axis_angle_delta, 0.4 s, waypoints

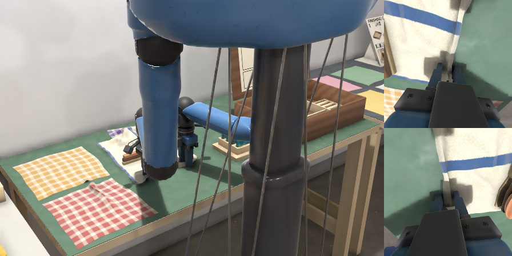R 426 -96 814, 0 0 -100, 100 1 0, 30. L 432 62 813, 1 0 -100, -100 0 -1, 30. Base. Camera -855 792 1678, 74 -53 -42, -59 -81 -1

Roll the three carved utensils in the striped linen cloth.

right position: 0.0 0.0 -0.1; gripper: 2.7
left position: 0.0 0.0 0.0; rotation: -0.46 -0.89 -0.01 0.1; gripper: 2.7
base: 0.0 0.0 0.0
